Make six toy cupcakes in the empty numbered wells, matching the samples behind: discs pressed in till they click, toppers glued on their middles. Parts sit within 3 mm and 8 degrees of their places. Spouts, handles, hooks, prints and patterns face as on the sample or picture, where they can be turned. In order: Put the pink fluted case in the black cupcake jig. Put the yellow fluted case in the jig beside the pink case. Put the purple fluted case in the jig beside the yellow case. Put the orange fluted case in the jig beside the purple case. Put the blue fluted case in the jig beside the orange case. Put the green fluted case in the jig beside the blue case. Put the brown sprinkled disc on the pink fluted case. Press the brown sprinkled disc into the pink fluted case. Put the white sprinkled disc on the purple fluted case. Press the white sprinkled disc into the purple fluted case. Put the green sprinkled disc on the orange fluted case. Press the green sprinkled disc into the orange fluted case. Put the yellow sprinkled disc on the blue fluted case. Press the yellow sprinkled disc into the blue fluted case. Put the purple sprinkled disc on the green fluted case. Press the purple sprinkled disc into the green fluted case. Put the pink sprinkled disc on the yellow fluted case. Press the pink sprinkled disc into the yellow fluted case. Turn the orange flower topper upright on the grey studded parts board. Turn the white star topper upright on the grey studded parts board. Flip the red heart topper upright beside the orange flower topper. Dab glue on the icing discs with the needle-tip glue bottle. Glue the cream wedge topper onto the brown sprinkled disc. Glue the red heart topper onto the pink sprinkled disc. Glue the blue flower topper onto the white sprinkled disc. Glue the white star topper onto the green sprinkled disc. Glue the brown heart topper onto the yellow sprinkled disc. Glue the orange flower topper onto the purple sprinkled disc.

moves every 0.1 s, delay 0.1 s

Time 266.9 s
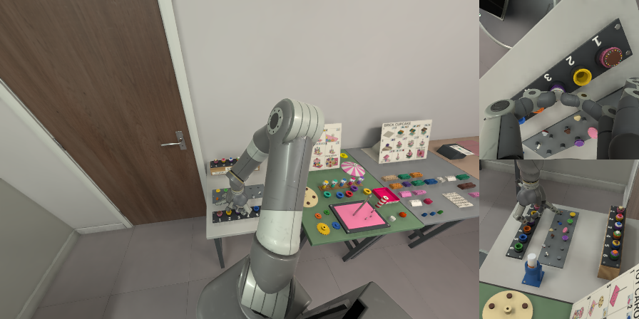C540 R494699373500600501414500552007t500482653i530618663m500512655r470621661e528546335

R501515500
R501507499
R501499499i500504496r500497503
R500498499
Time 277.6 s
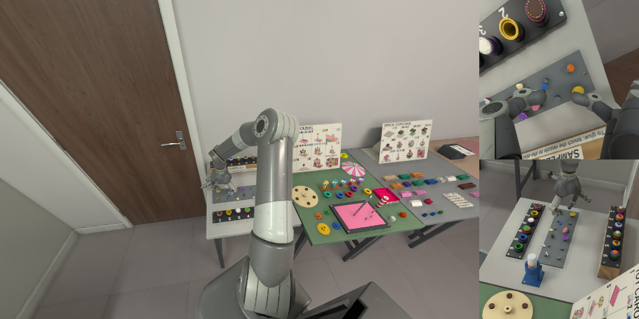C540 R468694404501600500407501537040t500467658i530624657m500531660r470625657e519562351

R487510510
R496507504
hold
hold
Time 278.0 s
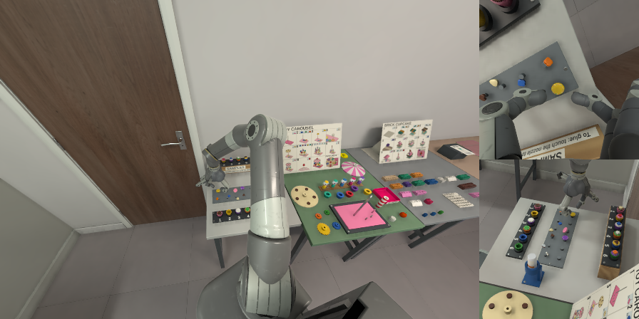C540 R463697408500600500407500536040t500467658i530624657m500531660r470625657e517565354

hold
R500506500t500505500m500496500
R500512499499500501500t500506500m500495500
R499512499
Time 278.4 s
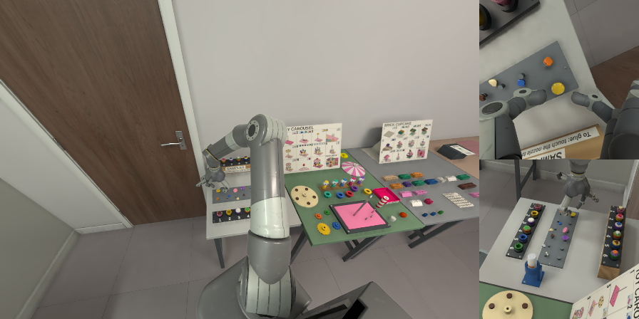C540 R463699408500600500407500536037t500469658i530624657m500529660r470625657e517566355

R500508500t500504500m500495500
Rm500495500
R500501500t500502500m500495500
Rt500503500m500495500
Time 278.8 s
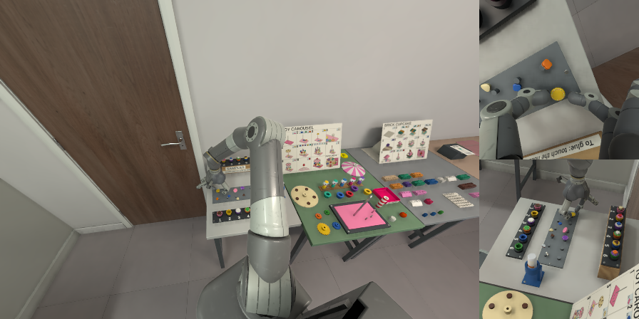C540 R463701408499600500407500536026t500473658i530624657m500523660r470625657e517568356

Rt500503500m500495500
Rt500504499m500495500
Rt500504499m500495500
Rt500504500m500495500
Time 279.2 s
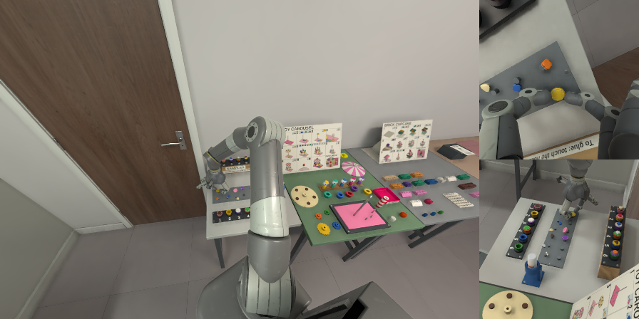C540 R463702408499600500407500536018t500476658i530624657m500518660r470625657e517568356

Rt500500499i500499500m500498499r500499501
R500499500i500498502r500497503
R501493500i500497502r500496503
R504485498i500494505r500496503
